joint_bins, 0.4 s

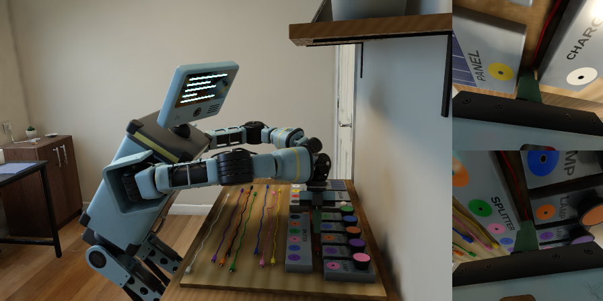R joints 139 15 -112 66 96 -94 -44, 635 -188 74, 0 -34 -94, 100 2 -1, 0. L joints 129 36 -100 74 80 -95 -51, 629 327 33, 0 33 -94, -100 -1 -1, 0. Torso joints 291. Base. Camera 588 -1313 631, -20 95 -25, 98 19 -6

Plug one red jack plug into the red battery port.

126 121 130 122 128 126 129 0 128 133 128 129 127 129 125 1 128 128 128 128
